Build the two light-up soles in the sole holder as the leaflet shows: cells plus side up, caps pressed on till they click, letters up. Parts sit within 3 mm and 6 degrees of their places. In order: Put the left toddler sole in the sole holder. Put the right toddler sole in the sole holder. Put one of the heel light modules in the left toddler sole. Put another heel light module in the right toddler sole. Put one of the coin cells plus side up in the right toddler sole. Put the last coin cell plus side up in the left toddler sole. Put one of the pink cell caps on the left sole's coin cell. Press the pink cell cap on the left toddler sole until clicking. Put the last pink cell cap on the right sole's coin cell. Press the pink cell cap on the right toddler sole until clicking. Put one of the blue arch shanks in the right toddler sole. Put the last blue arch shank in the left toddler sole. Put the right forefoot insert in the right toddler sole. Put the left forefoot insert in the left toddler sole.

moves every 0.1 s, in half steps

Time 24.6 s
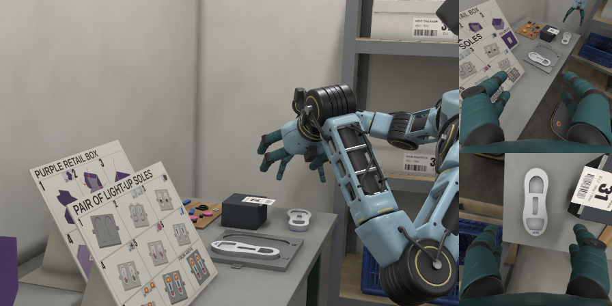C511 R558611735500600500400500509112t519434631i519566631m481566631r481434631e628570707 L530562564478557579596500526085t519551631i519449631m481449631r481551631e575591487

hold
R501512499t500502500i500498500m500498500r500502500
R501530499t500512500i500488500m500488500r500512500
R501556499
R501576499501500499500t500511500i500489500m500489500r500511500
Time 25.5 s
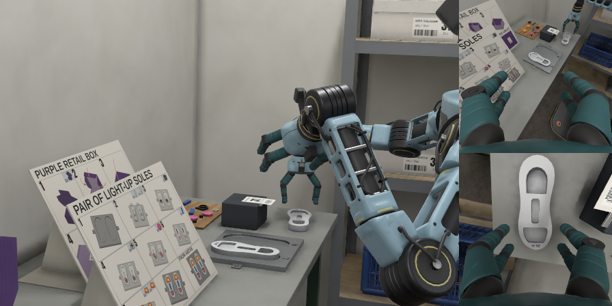C511 R558630735501600500400501509072t519454632i519543633m481543633r481457633e628576705 L530562564478557579596500526085t519551631i519449631m481449631r481551631e575591487

R503530500t500495499i500508498m500508498r500492498
hold
hold
Rt500496499
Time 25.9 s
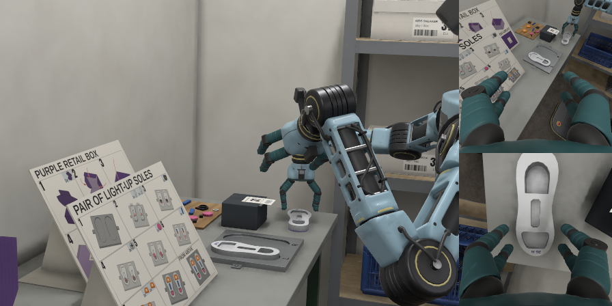C511 R558634735500600500400500509082t519450632i519548631m481548631r481452631e628577704 L530562564478557579596500526085t519551631i519449631m481449631r481551631e575591487

hold
hold
R501508496
R501520493
R503530491
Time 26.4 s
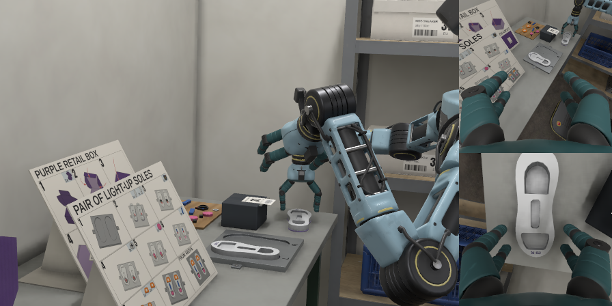C511 R558635735500600500400500509086t519449631i519551631m481551631r481449631e628577704 L530562564478557579596500526085t519551631i519449631m481449631r481551631e575591487

R501532493499500501500t500506500i500494500m500494500r500506500
R501528496t500513500i500488500m500487500r500512500
R501524496i500488500r500512500
R503516497t500512500i500488500m500488500r500512500
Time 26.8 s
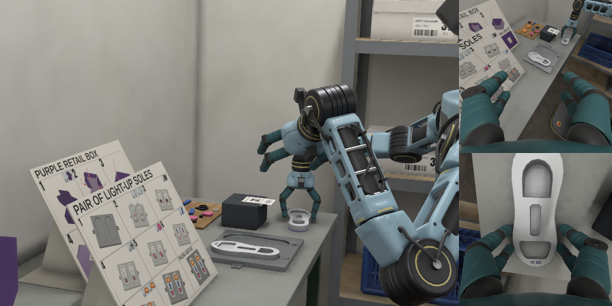C511 R558640734500600500400500509067t519459631i519542631m481543631r481456631e628579703 L530562564478557579596500526085t519551631i519449631m481449631r481551631e575591487

Rt500501500i500497500m500496500r500504500
Rt500505500i500492500m500487500r500512500
Rt500510499i500484498m500478498r500520498
Rt500512499i500482498m500476498r500522498
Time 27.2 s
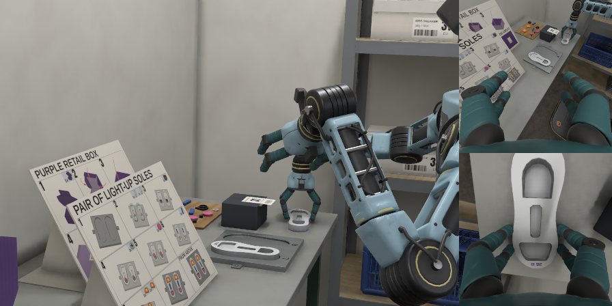C511 R558641734500600500400500509061t519461631i519538631m481542631r481457631e628579703 L530563564478557579596500526085t519551631i519449631m481449631r481551631e575591487

Rr500522498
Ri500484498
Rr500522498
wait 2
R503498500
R503492500
R503484500
R501474499
R501468499
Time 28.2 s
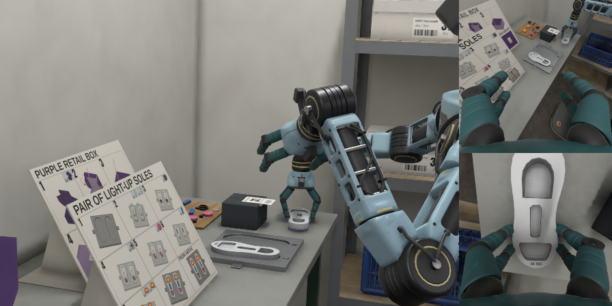C511 R558639734500600500400500509060t519461631i519537631m481542631r481458631e629579703 L530563564478557579596500526085t519551631i519449631m481449631r481551631e575591487

R501468499
R501476499
hold
hold
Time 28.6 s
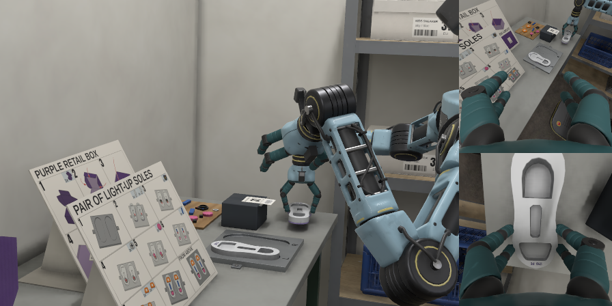C511 R558635734500600500400500509060t519461631i519537631m481542631r481458631e629578704 L530562564478557579596500526085t519551631i519449631m481449631r481551631e575591487

hold
hold
R503480497
R501458499e500482508
R500422497500498500500
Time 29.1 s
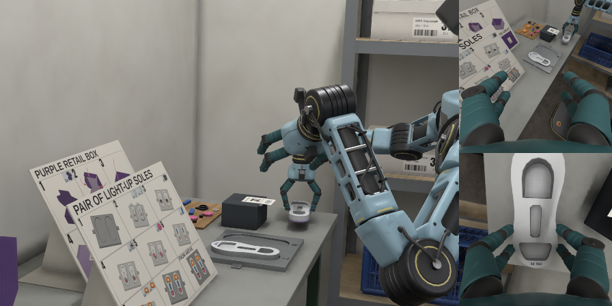C511 R558632734500600500400500509060t519461631i519537631m481542631r481458631e629577705 L530562564478557579596500526085t519551631i519449631m481449631r481551631e575591487

R496398490500494500500
R484392473500484500500
R470400456500472500500
R460428441499460499500
